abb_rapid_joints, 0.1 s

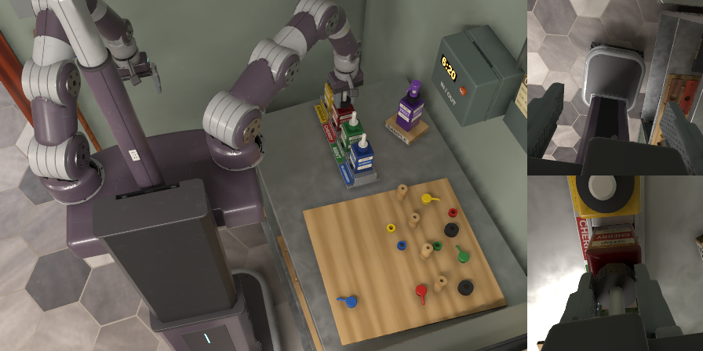R joints 48 77 -4 80 0 27 -57, 375 -542 159, 0 0 -100, 16 -99 0, 37. L joints -22 34 9 110 0 27 22, 411 47 336, 0 0 -100, 0 -100 0, 94. Torso joints 937. Base. Camera -714 -186 1511, 54 -4 -84, -19 -98 -8
T_ROB_R: MoveAbsJ [48.2,77.1,-4.1,79.7,-0.4,27.2,-57.0], vmax, fine, tool0;
T_ROB_R: g_MoveTo 36.8;
T_ROB_L: MoveAbsJ [-21.8,34.2,8.6,110.0,0.0,27.2,21.8], vmax, fine, tool0;
T_ROB_L: g_MoveTo 94.0;
Set_torso [937.0];
Set_base [0.0,0.0,0.0];

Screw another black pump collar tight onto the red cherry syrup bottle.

T_ROB_R: MoveAbsJ [48.1,77.1,-3.4,78.8,-0.3,27.5,-28.4], vmax, fine, tool0;
T_ROB_R: g_MoveTo 34.4;
T_ROB_L: MoveAbsJ [-21.8,34.3,8.6,110.0,0.0,27.2,21.7], vmax, fine, tool0;
